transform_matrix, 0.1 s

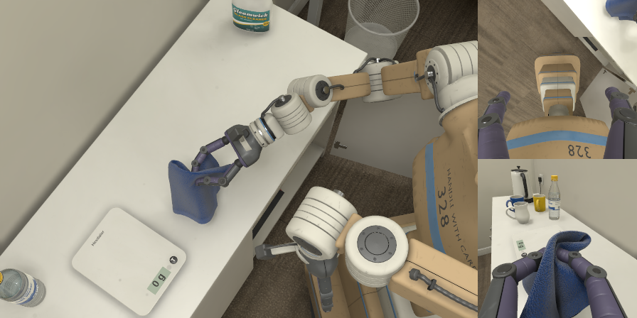R 529 -273 891, 91 27 -30, 28 -96 -1, 3, tips 0 -16 145, 0 4 146. L 362 -8 1111, -7 0 -100, 0 -100 0, 126, tips 0 75 146, 0 -74 147. Camera 490 146 1996, -5 -37 -93, -98 20 -3
right matrix: 0.290 0.284 0.914 0.529 0.075 -0.959 0.274 -0.273 0.954 -0.011 -0.300 0.891; gripper: 0.003; thumb: 0.000 -0.016 0.145; index: 0.000 0.004 0.146
left matrix: 0.998 0.000 -0.067 0.362 0.000 -1.000 0.002 -0.008 -0.067 -0.002 -0.998 1.111; gripper: 0.126; thumb: 0.000 0.075 0.146; index: 0.000 -0.074 0.147

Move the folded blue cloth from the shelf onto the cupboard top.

right matrix: 0.335 0.113 0.936 0.538 0.020 -0.993 0.113 -0.297 0.942 -0.019 -0.335 0.882; gripper: 0.000; thumb: 0.000 0.017 0.126; index: 0.000 -0.040 0.109
left matrix: 0.998 0.000 -0.068 0.362 0.000 -1.000 0.002 -0.008 -0.068 -0.002 -0.998 1.111
